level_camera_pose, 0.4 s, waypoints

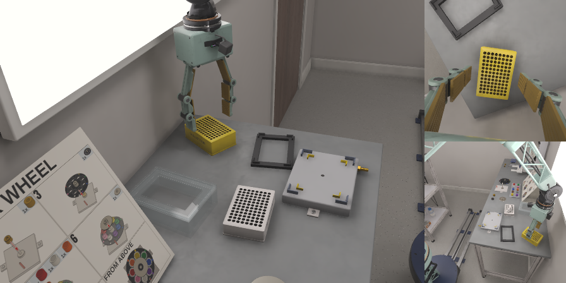R -34 519 932, 1 100 -1, -80 0 -60, 107. Camera 601, -3 54 84, 100 5 0
R491630483501600499420500440107

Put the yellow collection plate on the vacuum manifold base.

R491639484500600500420500440107
